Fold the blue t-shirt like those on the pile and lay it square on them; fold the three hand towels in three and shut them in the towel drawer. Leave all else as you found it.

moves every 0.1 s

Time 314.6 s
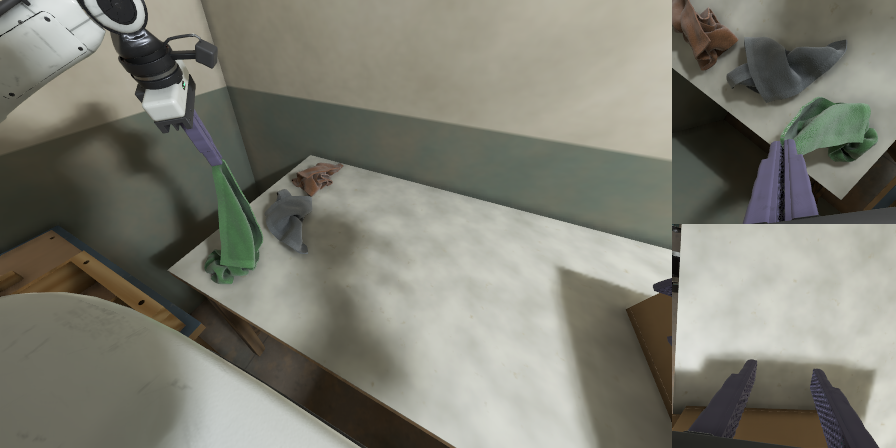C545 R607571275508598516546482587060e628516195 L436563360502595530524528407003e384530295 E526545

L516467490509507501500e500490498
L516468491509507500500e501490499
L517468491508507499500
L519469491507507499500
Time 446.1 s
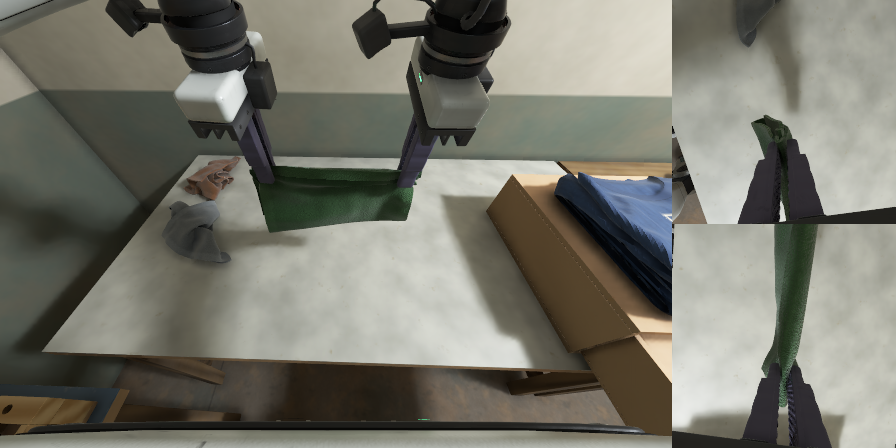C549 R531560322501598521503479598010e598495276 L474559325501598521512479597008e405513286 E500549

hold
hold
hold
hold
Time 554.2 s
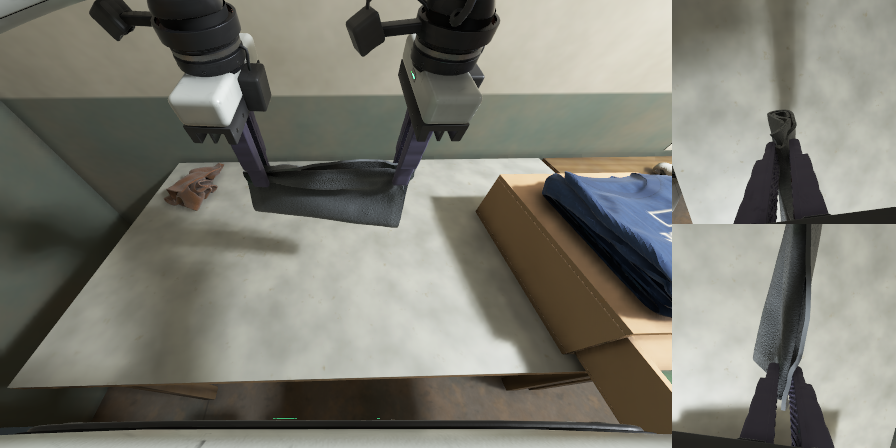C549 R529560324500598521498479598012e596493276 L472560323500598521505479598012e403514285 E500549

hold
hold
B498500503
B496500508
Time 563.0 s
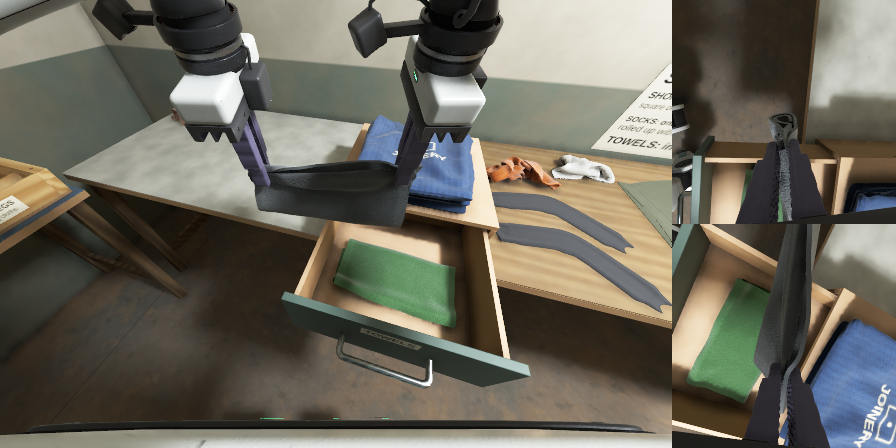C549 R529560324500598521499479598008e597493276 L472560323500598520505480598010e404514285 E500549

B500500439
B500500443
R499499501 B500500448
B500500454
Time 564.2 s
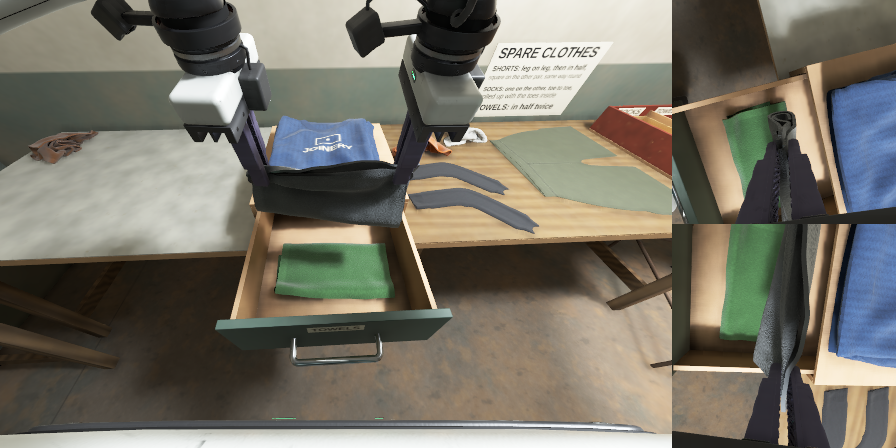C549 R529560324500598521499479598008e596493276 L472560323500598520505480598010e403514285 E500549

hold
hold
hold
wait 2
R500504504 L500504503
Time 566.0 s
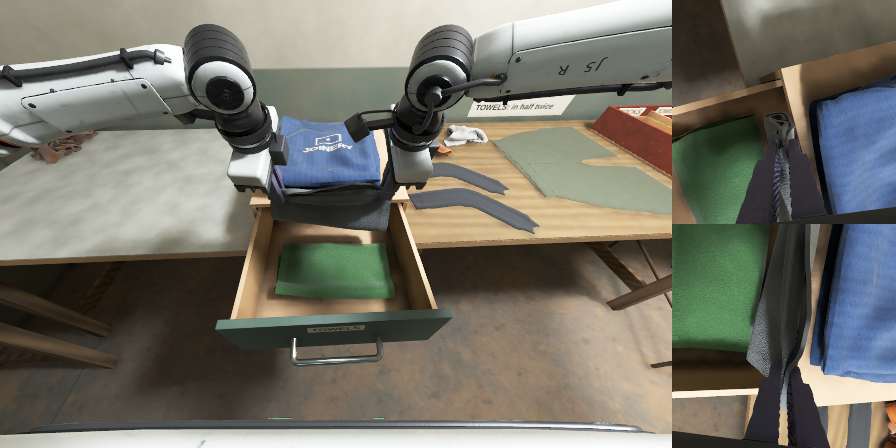C549 R529584340499594535497465594008e595504283 L472584338499594535506465594010e402526288 E500549

R500522506506500500500e500505503 L501522506506500500500
R500522499504500501500 L500523500504500500500
R500522494 L500522494502500500500
R501521490 L500521490
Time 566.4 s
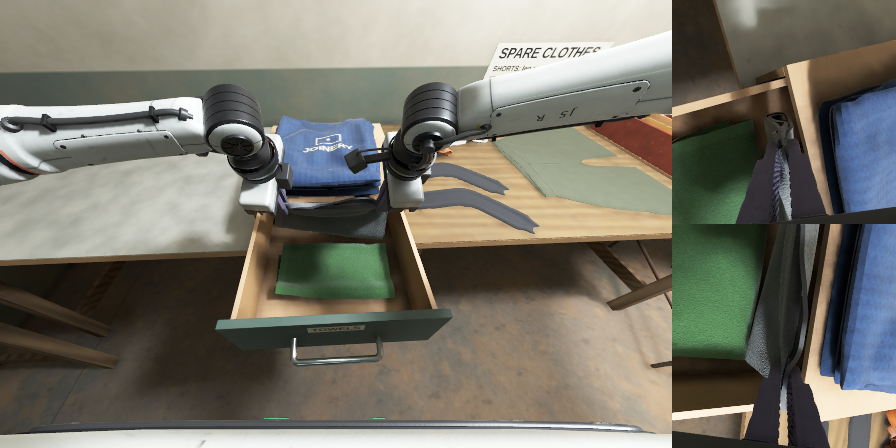C549 R529594340498592540497460591008e595507285 L472594338499592540506460591010e401531288 E500549

R501520486499500500500 L500520486499500500500
R501519484497500500500 L500519484497500500500
R501518483496500499500 L501518483496500500500
R501518481496500499500 L501517481496500500500
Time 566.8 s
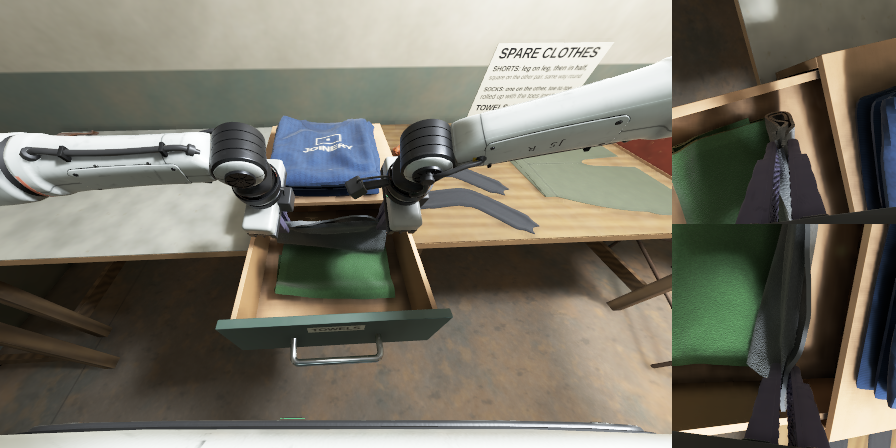C549 R529603334499593537497463593008e595510286 L472603332499593537506463593010e400535288 E500549

R501517480496500500500 L500517480495500500500e498504499
R501516480495500500500 L500516480495500500500
R501516480494500500500 L501516480495500500500
R501516480494500500500 L501516480494500500500
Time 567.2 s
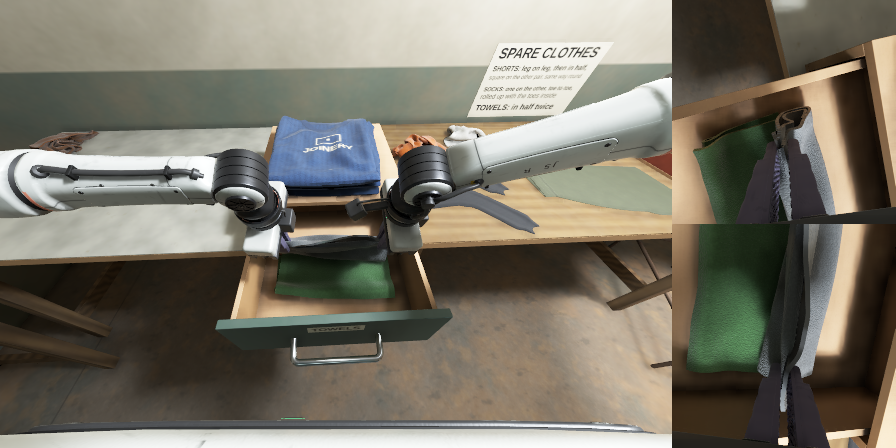C549 R529610325499595530497470595008e596513287 L472610323499595531505470595010e400538287 E500549

R501516480495500500500e498504502 L501516480494500500500
R501515479495500499500 L501516479494500500500e499513499
R500514480494500499500 L500515480494500500500e497520497
R500512484495500500500 L500512484495500500500e497517497
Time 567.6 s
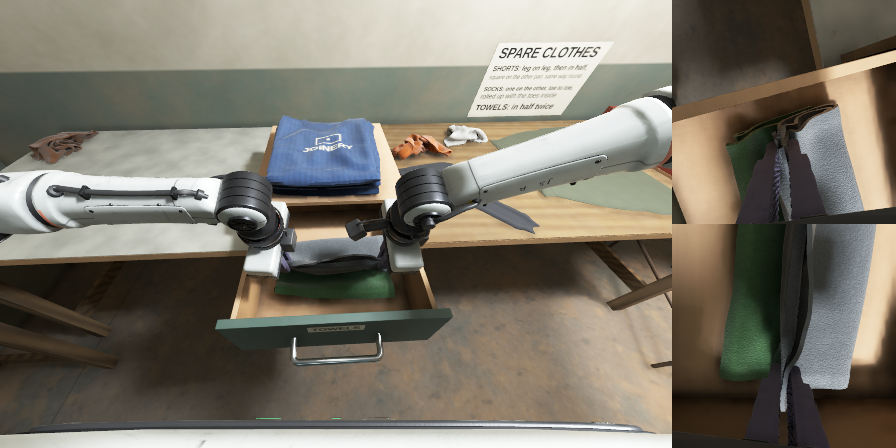C549 R530617316500597523497477597008e595515289 L473617314499597522505478597010e399544287 E500549

R501509488496500500500 L500509489496500500500e499512498
R501505493 L501505494
L500501498
R500500500499500500500
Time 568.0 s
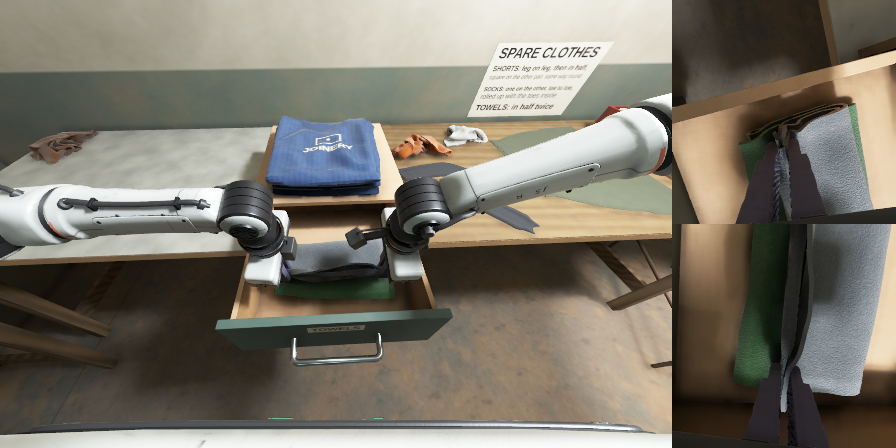C549 R530619313499598519496481598008e595516289 L473620311499598519505481598010e399547286 E500549

hold
hold
R500500497498500500516 L500500498498503500514
R500500495497500500531 L500500495496505500529
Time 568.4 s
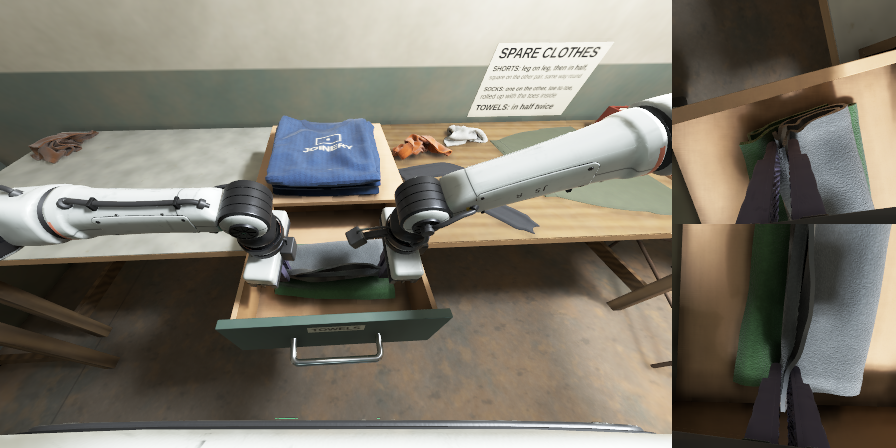C549 R530619312499598518496482598008e595516289 L473620310499598518507482598010e399547286 E500549

R501500493496500500500 L500500493496504501500
R501500491495500500540 L500500491496502501538
R500500491496500500533 L501500490496500500500
R500499491496500500516 L501500490496500499505
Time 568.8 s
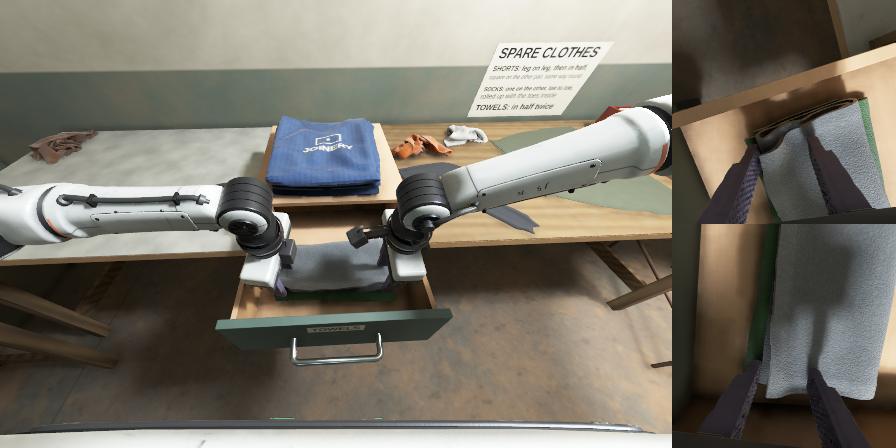C549 R530620309499599512496488599053e596517289 L473620307499599512511488599053e399547286 E500549

R500499490496500500500 L500499491496500500500
R500499490497500499500 L500499491496500500500
R501500490497500499500 L501499491497500500500
R500499491497500500500 L500499490497500500500
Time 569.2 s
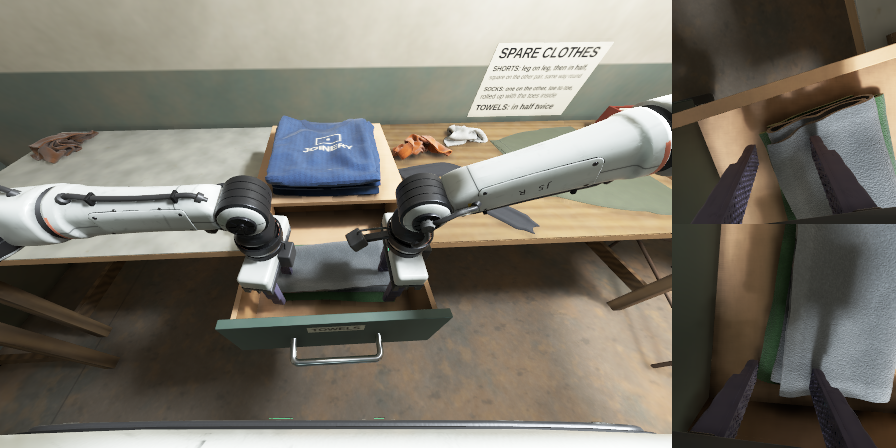C549 R530619305500600508497492600058e596517289 L473619303500600507511493599058e399547286 E500549

R500498491497500500500 L500498490497500500500
R501498491497500500500 L500498491497500500500
R500499493497500500500 L500499493
R500499495 L500500495498500500500
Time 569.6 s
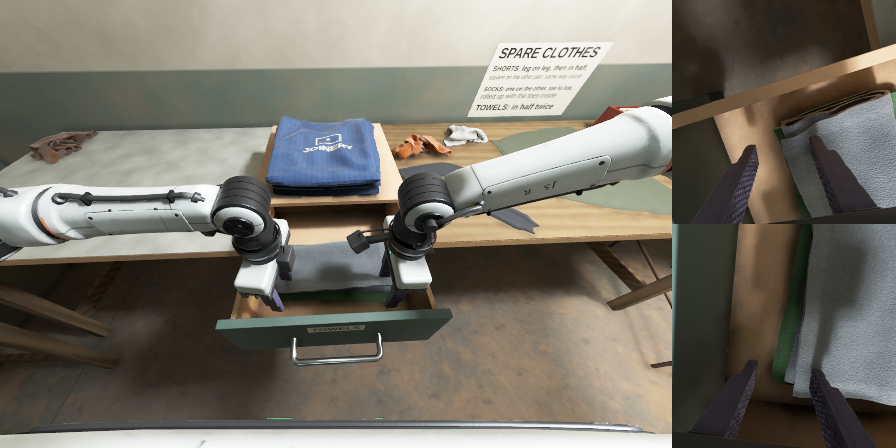C549 R530618301500600502496498600058e597517288 L473618299500600503511497599058e399547286 E500549

hold
hold
hold
R500492499 L501492499
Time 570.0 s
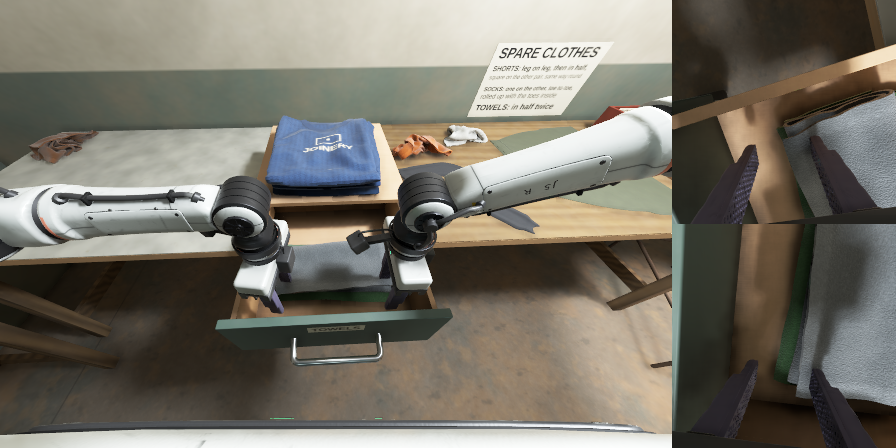C549 R530618300500600502496498600058e597517288 L473618298500600502511498599058e399547286 E500549

R500483497 L501482497
R500474498 L500473498501500500500e498484501
R500468501501500500495 L499468501502500500495e499480501
R500465506502500500500 L500465506502500500500
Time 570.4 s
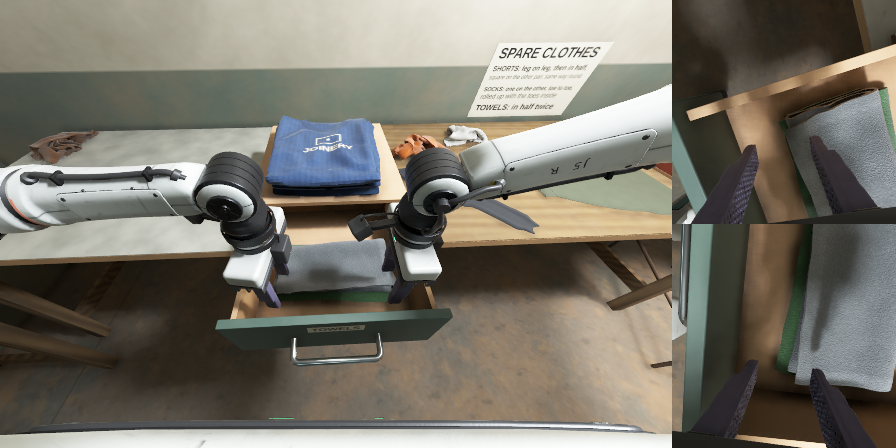C549 R530607300500600503496497600058e599512285 L473608298500600503511497599058e398541286 E500549

R500466512503500500492 L500465511503500500492
R499467516504500500500e501483491 L500466516503500500500
R499467518504500500500e499483491 L499467518503500501495
R499467518504500500500 L499468518504500501500
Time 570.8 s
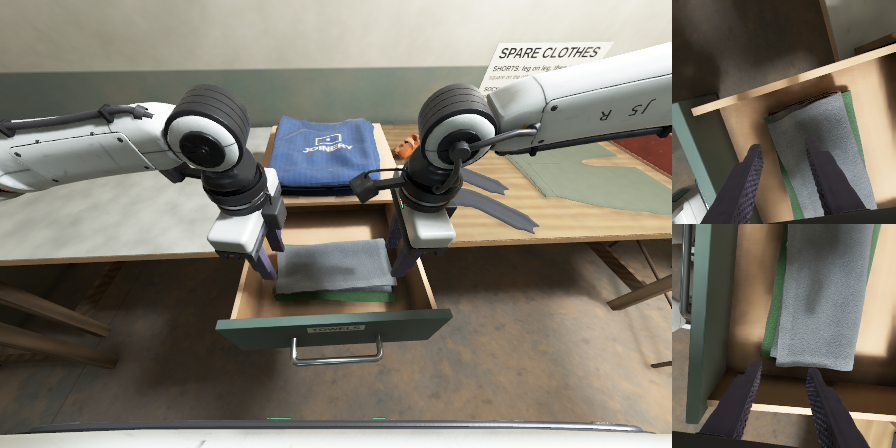C549 R530592306499600508496491600050e600504281 L473592304500600508511492599048e399533287 E500549

R499468519504500500495 L500468519505500500500
R500469520504500500500 L500468520505500500500
R500470520504500500500 L499470520504500501496
R499476517504500500500 L499476517504500500500
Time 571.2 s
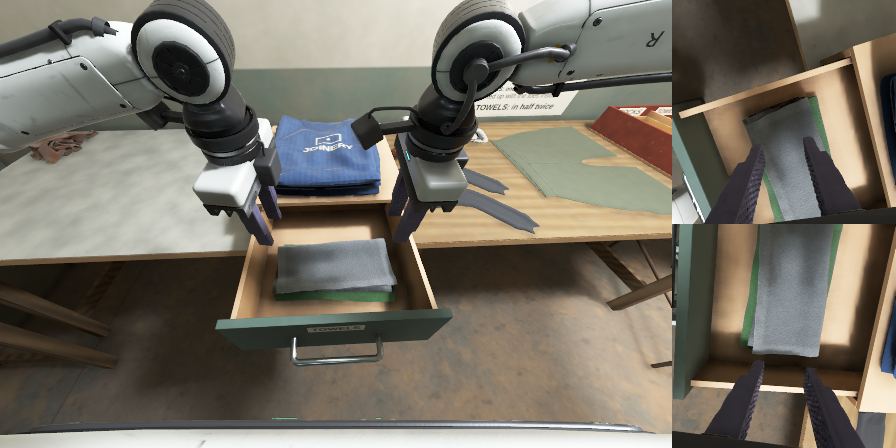C549 R530578315499599514497485599045e600500278 L473578313499599515511486598044e401527287 E500549

R499484513503500500500 L499484512503500500500
R499491507 L499491507
hold
hold
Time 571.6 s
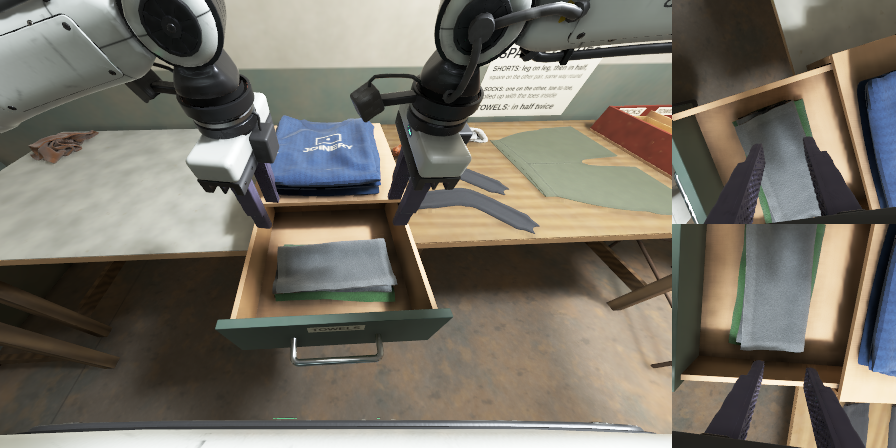C549 R530573318499599517497483598045e599499278 L472573316500599517511483598044e402525287 E500549

hold
B500500502
B500500506
B500500512
B500500519
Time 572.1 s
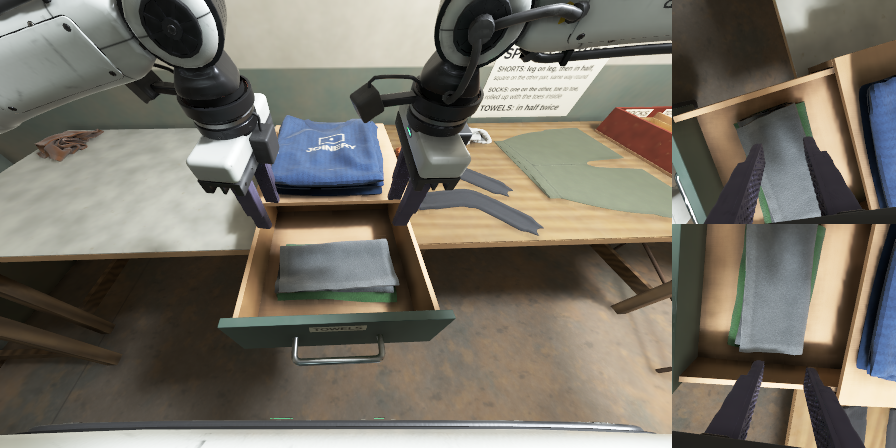C549 R530573318499599517497483598045e599499278 L472573316499599517511483598044e402525287 E500549

B500500526
B500500533
B500500539
R499500500 B500500544
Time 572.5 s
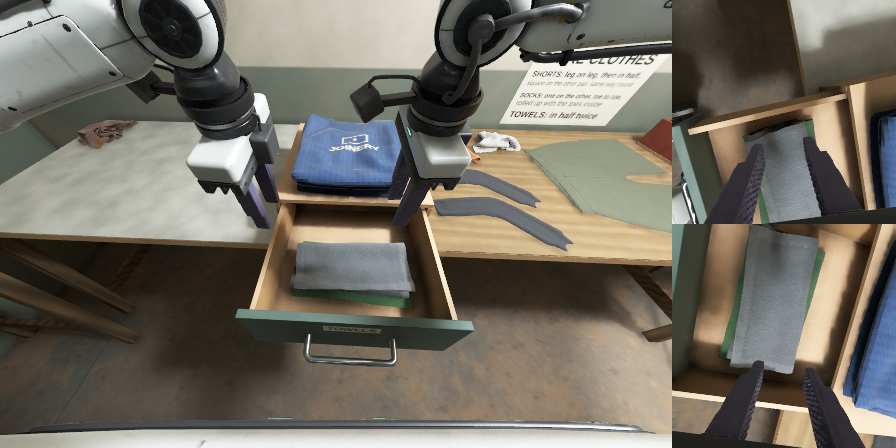C549 R530573318499599517497483598045e599499278 L472573316499599517511483598044e402525287 E500549

B500500549
L499500499 B500500555
B500500560
B500500564
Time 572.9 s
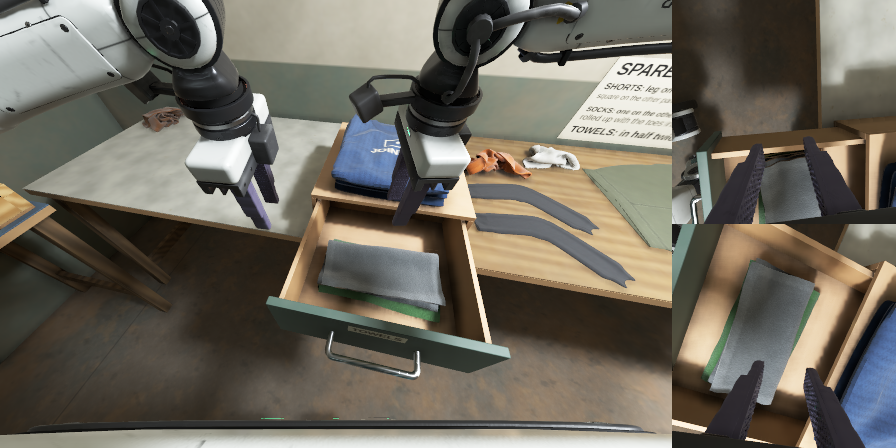C549 R529573318499599517497483598045e599499278 L472573316500598517511483598044e402525287 E500549

B500500568
B500500572
B500500575
R499500500 B500500577
